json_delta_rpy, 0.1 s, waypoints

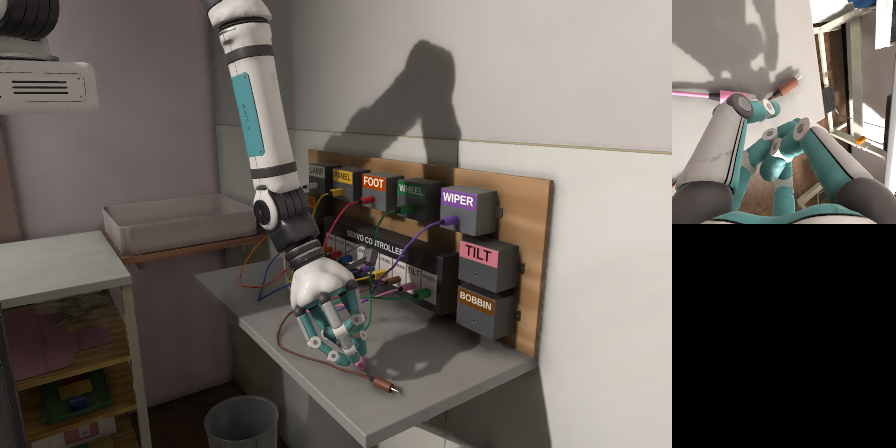R 432 -453 53, 19 -52 -83, -91 -42 6, 18, tips 0 -20 146, -20 6 98, 9 13 147, -8 12 147, 9 3 130. Base. Camera 68 -1002 415, 51 83 -24, 85 -53 -2

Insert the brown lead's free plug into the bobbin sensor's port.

{"arm": {"position": {"x": -0.3, "y": 0.0, "z": 0.5}, "rotation": {"roll": -0.1, "pitch": 0.1, "yaw": 0.7}, "grip": 0.12, "thumb": {"thumb_x": 0.0, "thumb_y": 0.4, "thumb_z": -0.8}, "index": {"index_x": 0.0, "index_y": -0.1, "index_z": 0.2}, "middle": {"middle_x": 0.0, "middle_y": 0.1, "middle_z": 0.0}, "ring": {"ring_x": 0.2, "ring_y": 0.0, "ring_z": 0.0}, "little": {"little_x": -0.2, "little_y": -0.1, "little_z": 0.2}}, "base": {"forward": 0.0, "left": 0.1, "turn_left": 0.0}}
